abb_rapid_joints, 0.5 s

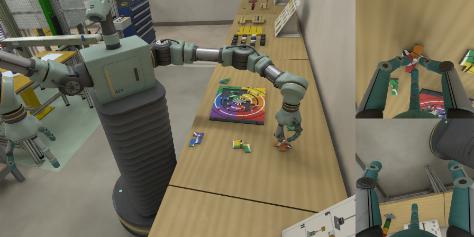R joints -10 133 9 118 -76 81 95, 361 -376 1081, 0 0 -100, 0 100 0, 142, tips 0 -82 147, 71 41 147, -71 41 147. L joints 85 52 -92 58 -120 101 -111, 568 490 869, 0 0 -100, 8 -100 0, 22, tips 0 19 146, 17 -10 147, -17 -9 146. Torso joints 335. Base. Camera 1068 -184 1578, -74 31 -60, 46 88 -11
T_ROB_R: MoveAbsJ [-9.7,132.7,9.1,118.4,-75.9,81.2,95.2], vmax, fine, tool0;
T_ROB_R: g_MoveTo 142.1;
T_ROB_R: Set_thumb [0.0,-81.8,146.7];
T_ROB_R: Set_index [70.7,40.8,146.7];
T_ROB_R: Set_middle [-70.7,40.8,146.7];
T_ROB_L: MoveAbsJ [85.3,52.2,-92.0,57.6,-120.3,100.5,-111.3], vmax, fine, tool0;
T_ROB_L: g_MoveTo 22.4;
T_ROB_L: Set_thumb [0.0,19.0,146.3];
T_ROB_L: Set_index [16.9,-9.8,146.9];
T_ROB_L: Set_middle [-16.6,-9.4,146.4];
Set_torso [335.3];
Set_base [0.0,0.0,0.0];

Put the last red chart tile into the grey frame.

T_ROB_L: MoveAbsJ [82.3,51.4,-91.1,56.2,-119.6,97.4,-110.4], vmax, fine, tool0;
T_ROB_L: g_MoveTo 10.9;
T_ROB_L: Set_thumb [0.0,13.2,146.3];
T_ROB_L: Set_index [10.4,-5.9,146.5];
T_ROB_L: Set_middle [-11.4,-6.7,146.5];
